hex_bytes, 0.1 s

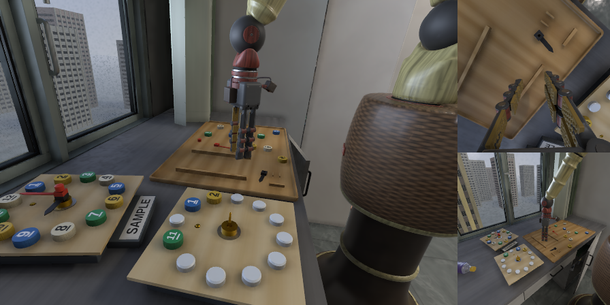R 40 235 588, 0 100 -1, 46 0 -89, 40. Base. Camera 334, 2 39 92, 100 -5 0

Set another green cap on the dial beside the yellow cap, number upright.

8F573080E80680A769B1D800800800
